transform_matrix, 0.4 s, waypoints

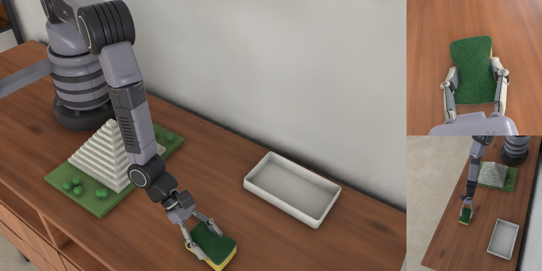R 574 -173 865, 77 2 -64, 4 -100 1, 49. Camera 803 -514 1530, -43 61 -67, 81 59 1
matrix: 0.639 0.035 0.769 0.574 0.028 -0.999 0.022 -0.173 0.769 0.007 -0.639 0.865; gripper: 0.049

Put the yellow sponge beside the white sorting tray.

matrix: 0.642 0.074 0.763 0.565 0.052 -0.997 0.053 -0.149 0.765 0.006 -0.644 0.863; gripper: 0.047
